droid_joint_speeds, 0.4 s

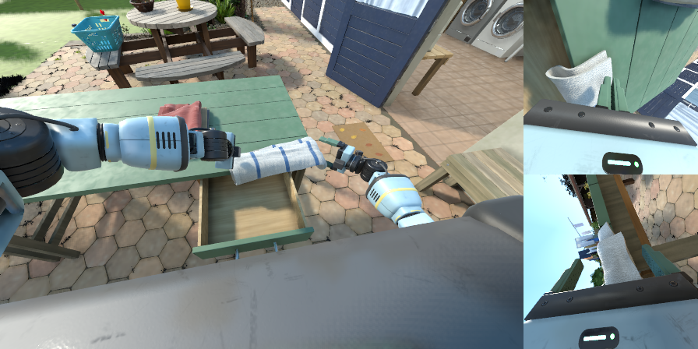R joints 43 32 -11 59 -56 48 -10, 624 -346 795, 75 65 -14, -10 -10 -99, 105. L joints 113 13 -118 87 50 -48 -8, 614 18 853, 58 -17 -80, 77 -22 60, 3. Torso joints 439. Base. Head -10 55. Camera 167 -13 1339, 57 -10 -82, -17 -98 0

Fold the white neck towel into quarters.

[0.00, 0.00, 0.00, 0.01, 0.00, 0.00, 0.00, 0.04, -0.15, -0.27, 0.03, -0.41, 0.16, 0.03, -0.15, 1.00, 0.000, 0.000, 0.000, 0.000, 0.00, 0.00]
